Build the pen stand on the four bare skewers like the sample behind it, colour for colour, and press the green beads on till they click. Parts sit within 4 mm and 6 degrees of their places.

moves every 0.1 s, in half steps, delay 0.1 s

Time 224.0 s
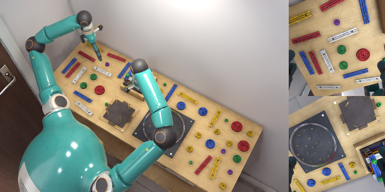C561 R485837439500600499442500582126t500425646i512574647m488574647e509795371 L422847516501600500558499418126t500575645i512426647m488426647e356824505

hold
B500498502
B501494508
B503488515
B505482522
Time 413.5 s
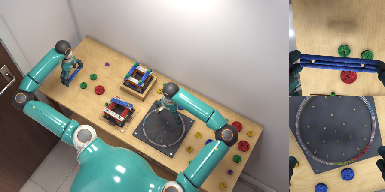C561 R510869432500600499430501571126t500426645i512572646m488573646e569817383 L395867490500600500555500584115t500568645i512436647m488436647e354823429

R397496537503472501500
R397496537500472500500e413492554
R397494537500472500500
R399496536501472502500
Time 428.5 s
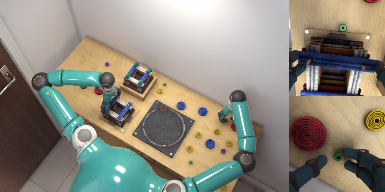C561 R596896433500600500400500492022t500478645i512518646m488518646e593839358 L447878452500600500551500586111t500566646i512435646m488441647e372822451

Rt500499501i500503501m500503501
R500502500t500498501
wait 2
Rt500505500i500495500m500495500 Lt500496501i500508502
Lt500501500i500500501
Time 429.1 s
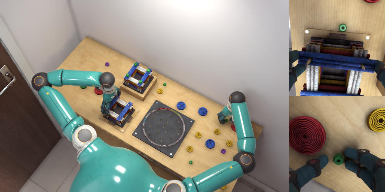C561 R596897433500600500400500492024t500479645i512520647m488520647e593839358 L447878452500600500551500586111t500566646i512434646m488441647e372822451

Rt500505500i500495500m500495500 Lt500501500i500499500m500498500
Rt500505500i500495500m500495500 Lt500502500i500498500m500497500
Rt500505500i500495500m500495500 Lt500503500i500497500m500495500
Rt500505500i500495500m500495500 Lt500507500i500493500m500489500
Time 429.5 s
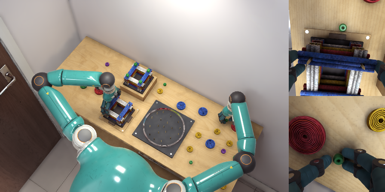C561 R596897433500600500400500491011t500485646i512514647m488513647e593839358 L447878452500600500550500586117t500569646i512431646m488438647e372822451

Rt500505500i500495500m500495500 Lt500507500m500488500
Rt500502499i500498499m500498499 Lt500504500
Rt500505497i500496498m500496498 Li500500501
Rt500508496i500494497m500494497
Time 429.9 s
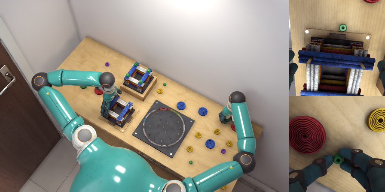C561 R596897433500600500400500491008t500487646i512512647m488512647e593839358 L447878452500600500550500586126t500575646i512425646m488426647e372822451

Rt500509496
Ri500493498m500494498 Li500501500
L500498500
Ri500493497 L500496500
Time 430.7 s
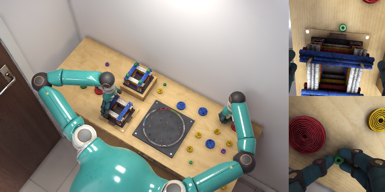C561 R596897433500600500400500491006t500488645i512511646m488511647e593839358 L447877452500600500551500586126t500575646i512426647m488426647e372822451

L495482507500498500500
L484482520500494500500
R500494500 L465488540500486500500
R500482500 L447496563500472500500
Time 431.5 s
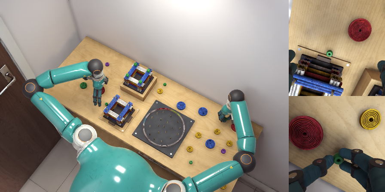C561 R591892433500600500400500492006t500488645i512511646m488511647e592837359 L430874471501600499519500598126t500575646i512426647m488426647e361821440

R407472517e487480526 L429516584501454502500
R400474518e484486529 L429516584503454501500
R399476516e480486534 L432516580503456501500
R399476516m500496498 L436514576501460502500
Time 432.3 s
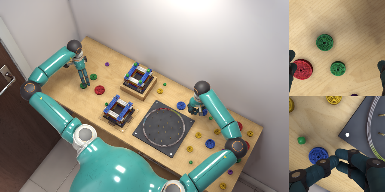C561 R549881440501600500400501492000t500494644i512506646m488506646e581831375 L404880501500600499466501594126t500575646i512426647m488426647e361822440

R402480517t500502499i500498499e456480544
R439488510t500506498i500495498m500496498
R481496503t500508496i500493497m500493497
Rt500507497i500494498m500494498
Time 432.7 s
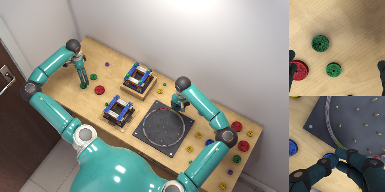C561 R532878442501600500400501492000t500495645i512504646m488504646e575828382 L403880502500600500465500594126t500575646i512426647m488426647e361823440

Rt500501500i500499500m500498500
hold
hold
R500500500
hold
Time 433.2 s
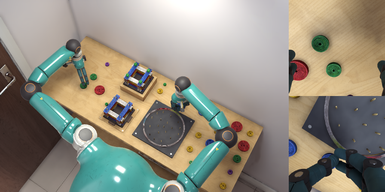C561 R532878442501600500400501492000t500495645i512504646m488504647e575828382 L403880502500600500465500594126t500575646i512426647m488426647e361823440

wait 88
R510502497
R524504494500498500500t500498500i500502500m500502500
R543508488500494500500t500490500i500510500m500510500
R561510483500488500500t500485500i500516500m500516500
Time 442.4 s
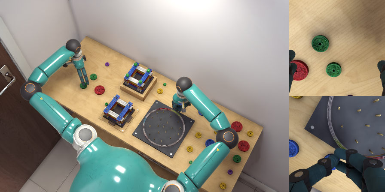C561 R538879441501600500401501489000t500492645i512507646m488507646e578829379 L403880502500600500465500594126t500575646i512426647m488426647e361823440

R575514480500484500500t500486500i500514500m500514500
R585514477500482500500m500509500
R590516476500480500500e536508449
R588516477500480500500e531506452
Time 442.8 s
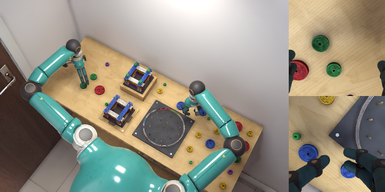C561 R556882436500600500403500476024t500478645i512520646m488520646e586832368 L403880502500600500465500594126t500575646i512426647m488426647e361823440

R580514479500484500500e524506460
R567510482500486500500
R548508488499490498500
R530506493
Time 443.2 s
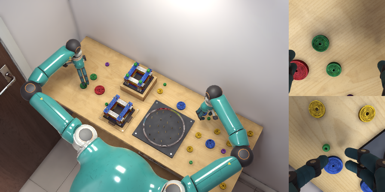C561 R570884433500600500406500466025t500478645i512521646m488521646e591833361 L403880502500600500465500594126t500575646i512426647m488426647e361823440

R513502495
R504500498500500500500
hold
hold
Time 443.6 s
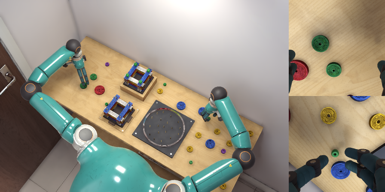C561 R572885432500600500406500465025t500478645i512521646m488521646e591834360 L403880502500600500465500594126t500575646i512426647m488426647e361823440

R499506507
R502516512
R504532516
R505544518
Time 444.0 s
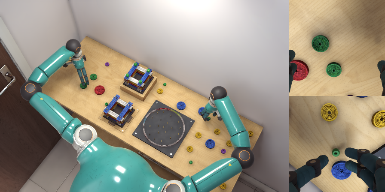C561 R573890435500600500406500465025t500478645i512521646m488521646e590836362 L403880502500600500465500594126t500575646i512426647m488426647e361823440

R502546512
R500538504
R500526500
R499516498
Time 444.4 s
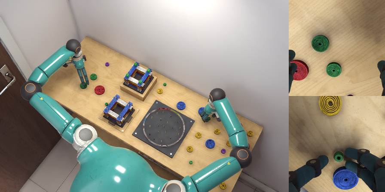C561 R573897436500600500406500465025t500478645i512521646m488521646e590840363 L403880502500600500466500594126t500575646i512426647m488426647e361823440

hold
R500502500
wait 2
Rt500504500i500496500m500496500
hold
Rt500504500i500496500m500496500
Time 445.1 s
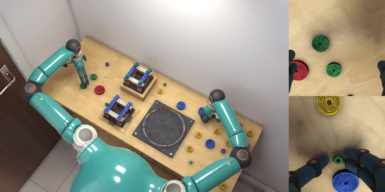C561 R573897436500600500406500465020t500481645i512518646m488518646e590840363 L403880502500600500465500594126t500575646i512426647m488426647e361823440

Rt500504500i500496500m500496500
Rt500504500i500496500m500496500
Rt500504500i500496500m500496500
Rt500504500i500496500m500496500
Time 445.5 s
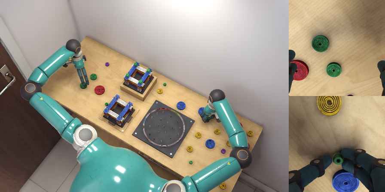C561 R573897436500600500406500465011t500485645i512514646m488514646e590840363 L403880502500600500465500594126t500575646i512426647m488426647e361823440

Rt500505500i500496500m500495500
Rt500499500i500496500m500495500
Rt500502499i500499499m500499499
Rt500505497i500497498m500498498
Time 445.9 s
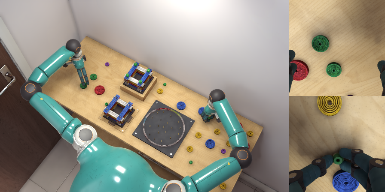C561 R573897436500600500406500465009t500485646i512512647m488511647e590840363 L403880502500600500465500594126t500575646i512426647m488426647e361823440

Rt500510496i500496498m500496498
R500496500i500495498m500495498
R500482500
R489472501t500507498i500494498
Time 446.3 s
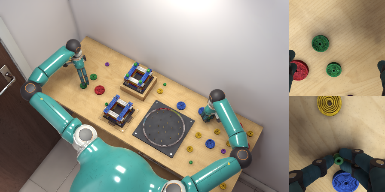C561 R573895436500600500406500465007t500488645i512512646m488512646e590840363 L403880502500600500465500594126t500575646i512426647m488426647e361823440

R471470505m500494498e492478511
R446470509
R422468515
R407470517
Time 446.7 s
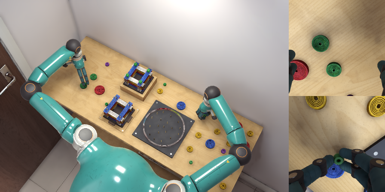C561 R559888438500600500406500465007t500488645i512512646m488511646e587836368 L403880502500600500465500594126t500575646i512426647m488426647e361823440

R400468518
R399470516
R399472516e461482546
R399476516e452476551
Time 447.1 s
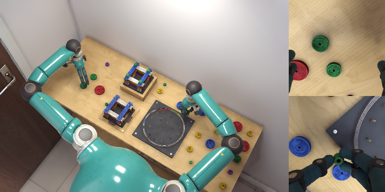C561 R537882441501600500406501465007t500488645i512512646m488511646e579832378 L403880502500600500466500594126t500575646i512426647m488426647e361823440

R398476517
R399474519
R399478516499500503500
R399476516
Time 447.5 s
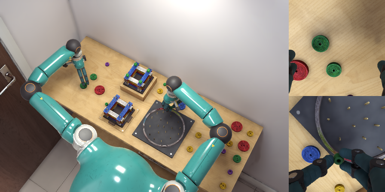C561 R514877445500600500406500465007t500488645i512512646m488511646e566829389 L403880502500600500465500594126t500575646i512426647m488426647e361823440

R398478517e426476545
R398478517
R398480517
R398480517
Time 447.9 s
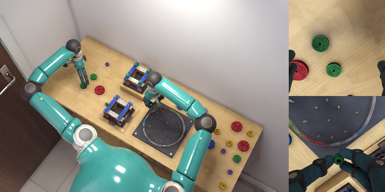C561 R492872448500600499406500465007t500488645i512512646m488511646e549824398 L403880502500600500465500594126t500575646i512426647m488426647e361823440

R398482517
R400486518
R406492515
R426500511
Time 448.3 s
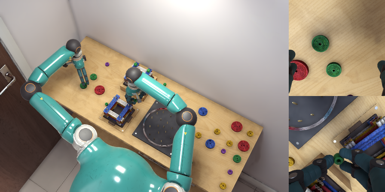C561 R470869451500600499406500465007t500488645i512512646m488511646e529823403 L403880502500600500465500594126t500575646i512426647m488426647e361823440

R454508507e456494503
R478508505e479494500
R492504502e492502502
hold
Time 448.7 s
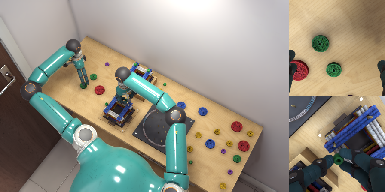C561 R466870452500600500406500465007t500488645i512512646m488511646e522822404 L403880502500600500466500594126t500575646i512426647m488426647e361823440

hold
hold
R508502493
R513504486
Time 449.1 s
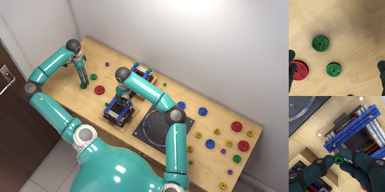C561 R466871451500600500406500465007t500488645i512512646m488511646e523823404 L403880502500600500465500594126t500575646i512426647m488426647e361823440

R513504486
R510506490
R504508495
R502510499
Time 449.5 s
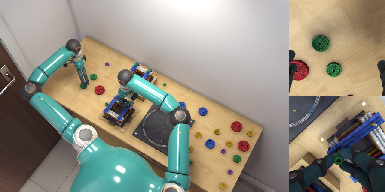C561 R468872449499600500406499466007t500488645i512512646m488511646e527823404 L403880502500600500465500594126t500575646i512426647m488426647e361823440

R500514500
R500516500
R500516500
R500512500
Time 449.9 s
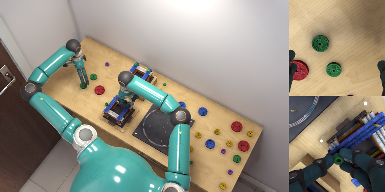C561 R468876449500600500406500465007t500488645i512512646m488511646e528825404 L403880502500600500465500594126t500575646i512426647m488426647e361823440

R500508500
hold
hold
hold
R500496500t500503499i500497499m500498499
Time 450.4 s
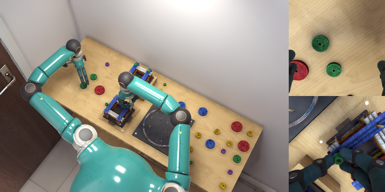C561 R468876449500600500406500465006t500488645i512512646m488511646e528826404 L403880502500600500465500594126t500575646i512426647m488426647e361823440

Rt500501500i500499500m500499500
R500494500t500499500i500502500m500502500
R500494500t500497500i500503500m500503500
R500490500t500496500i500504500m500504500
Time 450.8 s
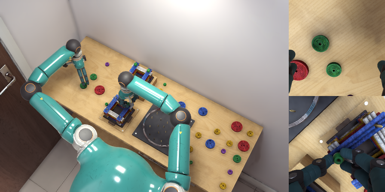C561 R468875449500600500406500465011t500486646i512514646m488513646e528825404 L403880502500600500465500594126t500575646i512426647m488426647e361823440

R500488500t500493500i500507500m500507500
R495488498t500494500
R486488496m500505500
R477492492
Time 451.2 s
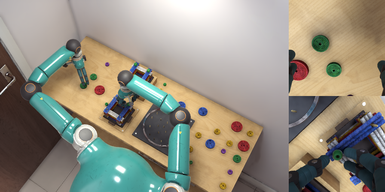C561 R466872448500600500406499465024t500479646i512520646m488520646e526824404 L403880502500600500465500594126t500575646i512426647m488426647e361823440

R475496491t500499500
R480500493
R488502495
R495506498
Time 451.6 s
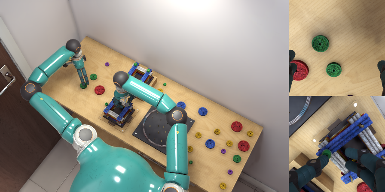C561 R463872447500600500406500465025t500478646i512521646m488521646e523824404 L403880502500600500465500594126t500575646i512426647m488426647e361823440

R500508500
R500512500
R500516500
R500520500e499502503
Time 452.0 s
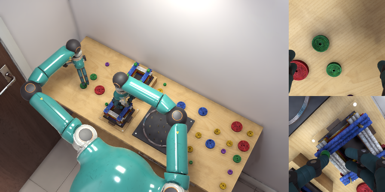C561 R463873447500600500406500466025t500479645i512521646m488521646e523824404 L403880502500600500466500594126t500575646i512426647m488426647e361823440

R500522500
R497526499
R497530499498500501500t500498501
Rt500497502
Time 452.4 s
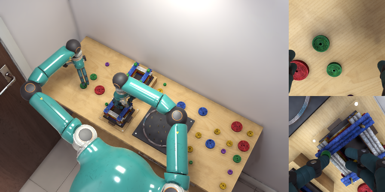C561 R463874447501600501406502466024t500480643i512521646m488521646e523823404 L404880501500600500466500594126t500575646i512426647m488426647e361823440

hold
R497528499t500496503
Rt500496504
R497526499t500495504 L501498502t500495500i500504500m500504500
R497514499t500495504 L504488498t500488500i500512500m500512500
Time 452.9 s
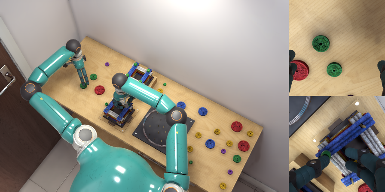C561 R463874447502600501406502466024t500480644i512521646m488521646e523823404 L404879501500600500465500594125t500572646i512429647m488429648e361823440

R497502499t500494504 L510478493t500489500i500511500
R505490497 L530468475500504500500t500490500i500511500m500509499
R519480492 L553462455500510500500t500493499i500511499m500509499
R545480482499504503500t500500499 L570466440498516501500t500494499i500511499m500510499
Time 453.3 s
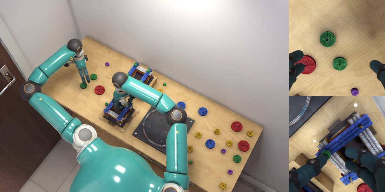C561 R464871446501600500406501466029t500475648i512521646m488521646e525822404 L410873496500600501469499595100t500560646i512443647m488442647e361822440

R570490474499510503500t500503498 L576474431497520499500t500495500i500511500m500511500
R587498467500520500500e592494477 L578482430499524498500t500493500i500513500m500512500
R595502462500528500500t500502499e597496470 L578486430500528500500t500492500i500513500m500512500
R601502459498532501500e600502462 L580490429499528498500t500492500i500512500m500512500
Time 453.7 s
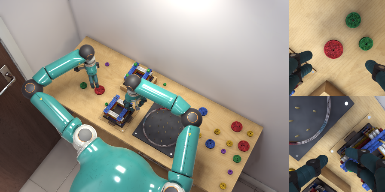C561 R482870439500600501402500479026t500477646i512521646m488521646e545822399 L427869481500600501487499599078t500552646i512458646m488456647e364822443

R602504461498534501500e594502456 L580492429497528499500t500492500i500512500m500512500
R602506461499534498500e590504449 L579494428497528499500t500491500i500512500m500512500
R602506461500534500500e585502443 L579496428500528500500t500491500i500512500m500512500
R602508461498534501500 L579498428500528500500t500490500i500511500m500512500
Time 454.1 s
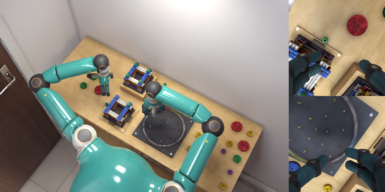C561 R508871430500600501400500508026t500478646i512521646m488521646e566822388 L447867463499600501511499599050t500540646i512474647m488472647e373822451

R600508462498534501500 L580498429497526499500t500488500i500505500m500505500e569490542
R600506462500534500500 L580498429497526499500t500488500i500504500m500505500
R600508462499534498500 L580500429499528498500t500488500m500503500
R602508461497534499500 L580502429499528498500t500498499i500503499m500503499
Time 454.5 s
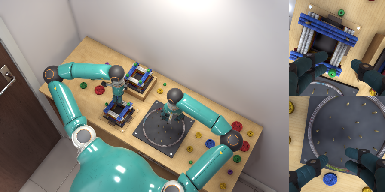C561 R530873422500600500406500534026t500478646i512521646m488521646e582824372 L465867448500600501531500595031t500526646i512479647m488478647e390820461

R602508461498534501500 L580502429499528498500t500496499i500505499m500506499
R601508459500534500500e544502413 L579502428500528500500t500499500i500501500m500501500e608488523
R599510460500534500500e537498414 L579502428498528501500t500495500i500501500m500502500e610486513
R599510460500534500500 L578504430497528499500t500492498i500503499m500503499
